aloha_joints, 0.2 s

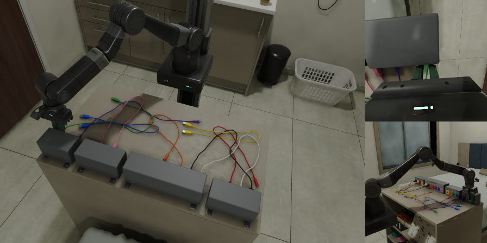R joints 23 67 42 4 62 -25, 715 -334 895, 17 0 -99, 1 -100 0, 14. Torso joints 487. Base. Camera 1232 287 1739, -66 -15 -74, -30 95 7
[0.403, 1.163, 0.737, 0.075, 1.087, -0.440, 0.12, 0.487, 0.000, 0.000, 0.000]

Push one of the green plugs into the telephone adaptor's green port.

[0.404, 1.160, 0.745, 0.079, 1.075, -0.443, 0.22, 0.487, 0.000, 0.000, 0.001]
